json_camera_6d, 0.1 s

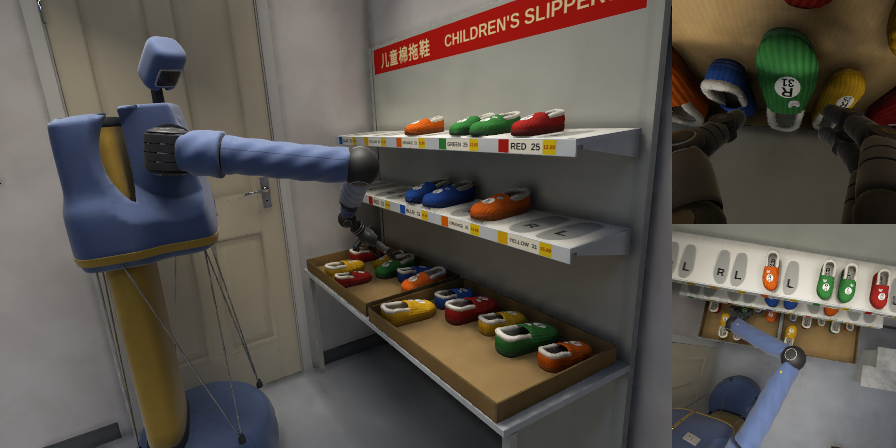R 222 133 1842, 67 59 45, -43 -19 88, 95, tips 0 -60 177, 15 57 178, -15 57 178. Base. Camera 729, -9 -96 -26
{"arm": {"position": [0.222, 0.133, 1.842], "rotation": [-0.604, 0.786, -0.129, -0.434, -0.188, 0.881], "gripper": 0.095, "thumb": [0.000, -0.060, 0.177], "index": [0.015, 0.057, 0.178], "middle": [-0.015, 0.057, 0.178]}, "base": [0.000, 0.000, 0.000]}

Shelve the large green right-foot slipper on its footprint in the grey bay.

{"arm": {"position": [0.222, 0.133, 1.842], "rotation": [-0.604, 0.786, -0.129, -0.434, -0.188, 0.881], "gripper": 0.091, "thumb": [0.000, -0.057, 0.177], "index": [0.015, 0.055, 0.178], "middle": [-0.015, 0.055, 0.178]}, "base": [0.000, 0.000, 0.000]}
